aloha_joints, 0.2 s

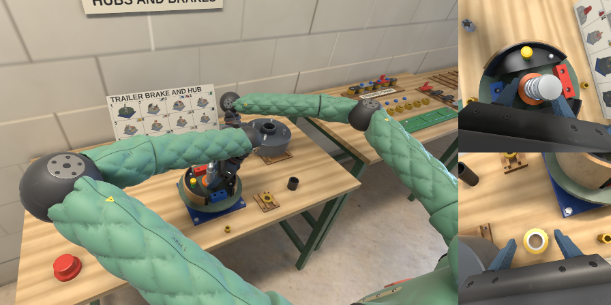R joints 98 12 -102 70 -55 99 -123, 822 70 50, -48 0 -88, 1 100 0, 77. L joints 120 42 -119 122 85 -97 -38, 677 238 95, 20 49 -85, 93 -38 0, 61. Torso joints 495. Base. Camera 98 456 757, 68 -33 -66, -39 -92 6
[2.098, 0.729, -2.079, 2.136, 1.480, -1.698, -0.657, 0.55, 1.716, 0.216, -1.783, 1.218, -0.968, 1.725, -2.149, 0.70, 0.495, 0.000, 0.000, 0.000]

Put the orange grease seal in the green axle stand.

[2.098, 0.731, -2.078, 2.135, 1.482, -1.698, -0.660, 0.46, 1.716, 0.216, -1.782, 1.218, -0.968, 1.725, -2.148, 0.70, 0.495, 0.000, 0.000, 0.000]
